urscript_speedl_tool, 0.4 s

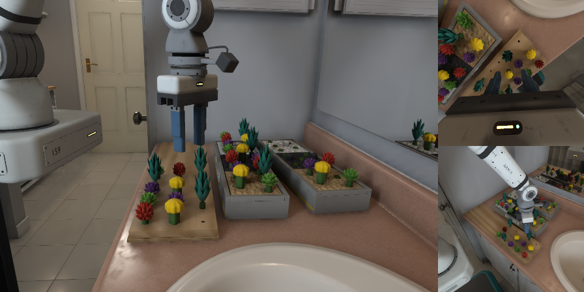R -51 151 537, 1 100 0, -59 1 -81, 44. Base. Camera 302, 1 28 96, 100 -2 0

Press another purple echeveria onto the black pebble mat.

speedl(in_tool([-0.026, 0.045, 0.060, 0.01, -0.01, -0.11]), a=5)
rq_move(153)
set_base([0.000, 0.000, 0.000])
